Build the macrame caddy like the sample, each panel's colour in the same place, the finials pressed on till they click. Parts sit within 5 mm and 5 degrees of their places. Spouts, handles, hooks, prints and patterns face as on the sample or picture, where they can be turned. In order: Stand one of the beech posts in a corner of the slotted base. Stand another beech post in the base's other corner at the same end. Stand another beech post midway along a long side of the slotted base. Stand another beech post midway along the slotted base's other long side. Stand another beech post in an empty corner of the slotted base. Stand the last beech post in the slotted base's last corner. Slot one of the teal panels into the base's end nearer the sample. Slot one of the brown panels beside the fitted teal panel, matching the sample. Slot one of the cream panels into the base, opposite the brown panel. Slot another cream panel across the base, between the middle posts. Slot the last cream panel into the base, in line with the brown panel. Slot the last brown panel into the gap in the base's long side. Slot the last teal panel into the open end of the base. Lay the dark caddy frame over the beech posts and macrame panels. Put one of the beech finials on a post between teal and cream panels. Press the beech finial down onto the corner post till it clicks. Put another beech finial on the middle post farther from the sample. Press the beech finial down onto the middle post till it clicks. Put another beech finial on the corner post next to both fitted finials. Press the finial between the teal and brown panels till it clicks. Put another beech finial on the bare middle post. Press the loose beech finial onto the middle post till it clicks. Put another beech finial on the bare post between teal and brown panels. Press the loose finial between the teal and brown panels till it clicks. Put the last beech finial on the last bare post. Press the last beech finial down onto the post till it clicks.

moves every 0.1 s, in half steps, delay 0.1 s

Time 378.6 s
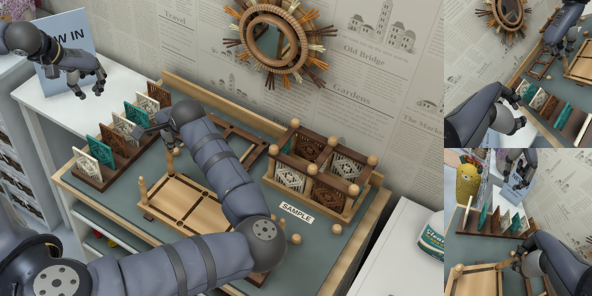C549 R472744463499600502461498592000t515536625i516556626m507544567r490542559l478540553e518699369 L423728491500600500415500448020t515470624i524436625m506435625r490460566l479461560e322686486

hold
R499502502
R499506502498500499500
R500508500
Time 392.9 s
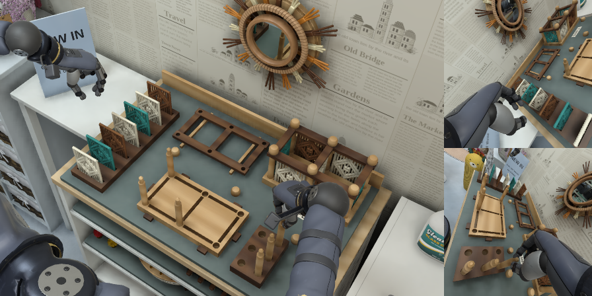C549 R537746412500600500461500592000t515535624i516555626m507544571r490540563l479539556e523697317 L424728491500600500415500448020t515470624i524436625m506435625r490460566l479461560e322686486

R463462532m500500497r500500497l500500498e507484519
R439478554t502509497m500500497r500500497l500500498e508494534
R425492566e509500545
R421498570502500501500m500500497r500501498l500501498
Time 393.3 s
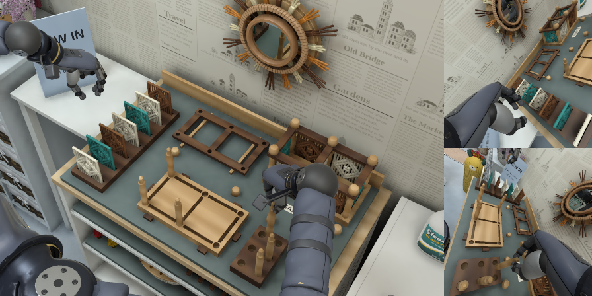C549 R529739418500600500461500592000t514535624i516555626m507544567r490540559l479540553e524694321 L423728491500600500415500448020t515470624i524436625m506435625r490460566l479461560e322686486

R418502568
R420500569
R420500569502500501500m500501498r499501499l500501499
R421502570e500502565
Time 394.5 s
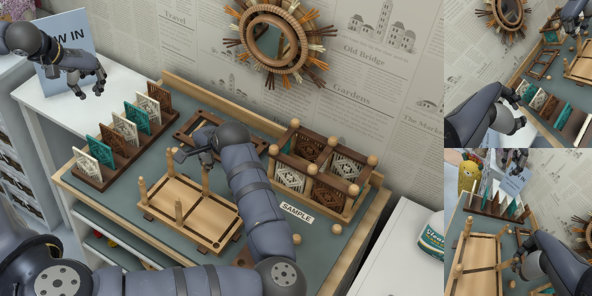C549 R494744448499600502461498592000t515535624i516555626m507545563r490543556l478541551e524698349 L424728491500600500415500448020t515470624i524436625m506435625r490460566l479461560e322686486

hold
hold
R501500503501500503500
hold
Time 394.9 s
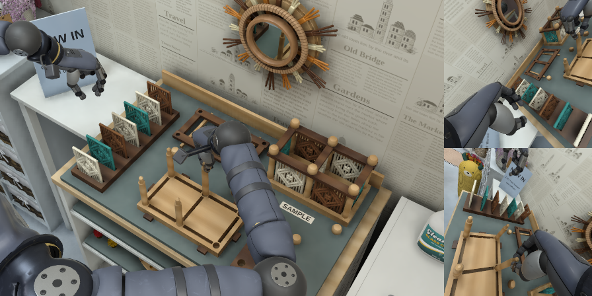C549 R494744448499600502461498592000t515535624i516555626m507545563r490543556l478541551e524698348 L423728491500600500415500448020t515470624i524436625m506435625r490460566l479461560e322686486

R499502502
R499504502502500501500
R500506500
R500506500
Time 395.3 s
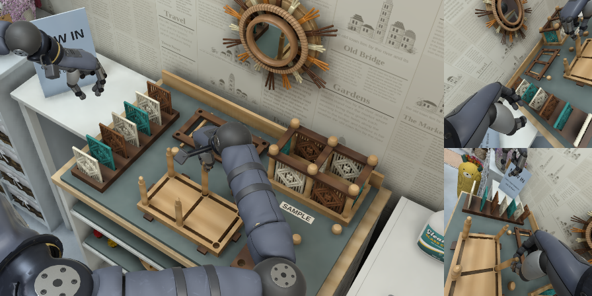C549 R494744449498600503461496592000t515535624i516555626m507545563r490543556l478541551e524698348 L423728491500600500415500448020t515470624i524436625m506435625r490460566l479461560e322686486

R500508500
R500510500
hold
hold
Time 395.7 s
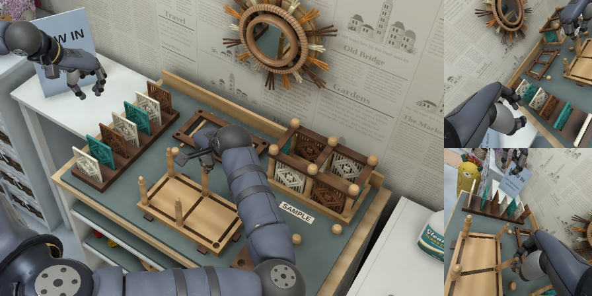C549 R494746449498600504461496592000t515535624i516555626m507545563r490543556l478541551e524699348 L423728491500600500415500448020t515470624i524436625m506435625r490460566l479461560e322686486

R501504498t503510497i502489496
hold
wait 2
R501512498
R501520496
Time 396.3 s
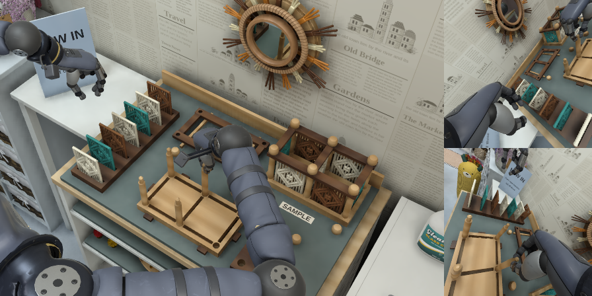C549 R494746449498600504461496592000t515535624i516555626m507545563r490543556l478541551e524699348 L423728491500600500415500448020t515470624i524436625m506435625r490460566l479461560e322686486

R501526496
R501532496
R501534496
R501536496
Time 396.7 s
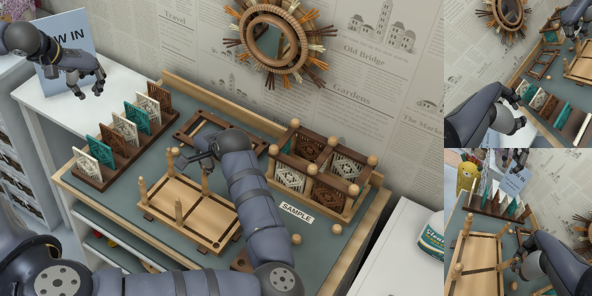C549 R494748448498600504461495592000t516535624i516555625m507545563r490543556l478541551e524701348 L423728491500600500415500448020t515470624i524436625m506435625r490460566l479461560e322686486

R503534497
R503532497t501510497i502489496
R502532494496500501500
hold
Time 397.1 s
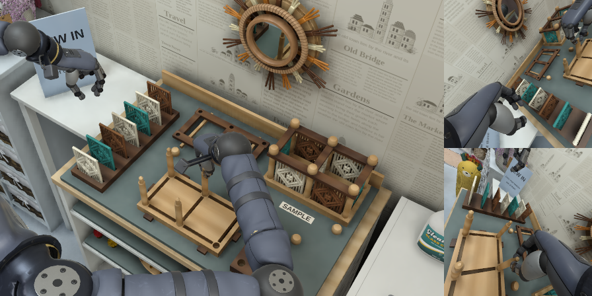C549 R494750448498600505461495592000t516535624i516554625m507545563r490543556l478541551e524702348 L423728491500600500415500448020t515470624i524436625m506435625r490460566l479461560e322686486

hold
hold
R503516499t500508498i501492497
R502500501t500503499i500497499
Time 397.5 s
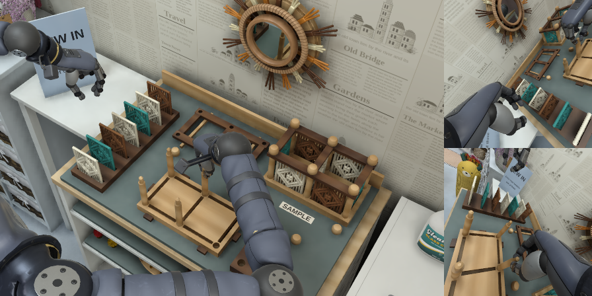C549 R494750448498600505461495592000t516535624i517555625m507545563r490543556l478541551e524702348 L423728491500600500415500448020t515470624i524436625m506435625r490460566l479461560e322686486

R501488503t500499500i500501500
R500474500t500498500i500502500
R503456490t500497500i500503500
R510450474t501496500i500504500
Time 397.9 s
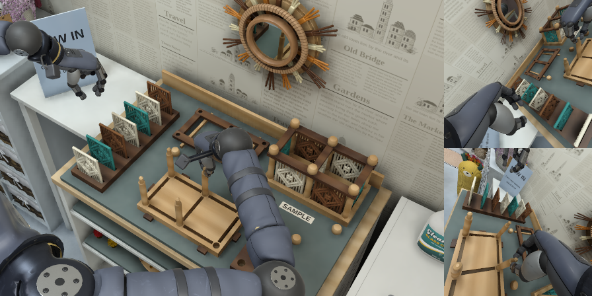C549 R494747449498600503461496592003t515533624i516556625m507545563r490543556l478541551e524701348 L424728491500600500415500448020t515470624i524436625m506435625r490460566l479461560e322686486

R528462444t500497500i499507500m500498503r500498504l500500503e508476442
R545478418498500499500m500499503r500499504l500499503e506478414
R554490402m500499507r500498507l501498506e500482399
R553494397498500499500l500499504e493490397
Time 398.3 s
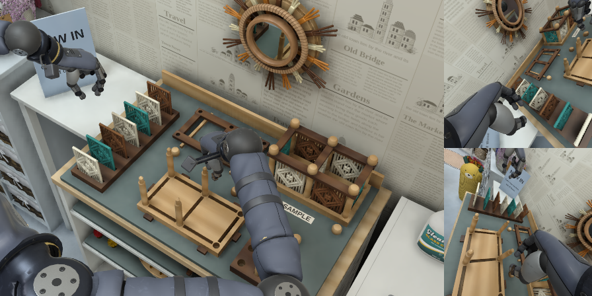C549 R500739438498600503461497592008t516530624i516562625m507544565r490541559l478541553e525696337 L423728491500600500415500448020t515470624i524436625m506435625r490460566l479461560e322685486

R551496399r500500504l500500503e486492399
R552496401496500499500m499500502r500500502l500500502e481490408
R552498401m499500502r500500502e476486411
R552498401
